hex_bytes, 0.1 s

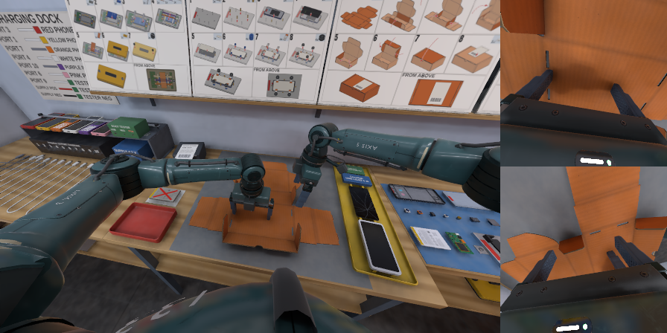R 165 431 381, -16 98 -8, -17 -11 -98, 110. L 5 495 336, 0 100 1, 98 0 -19, 109. Base. Camera 510, 0 65 76, 100 0 0

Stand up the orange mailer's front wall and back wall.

800800800800800800000800800800800800800000800800800
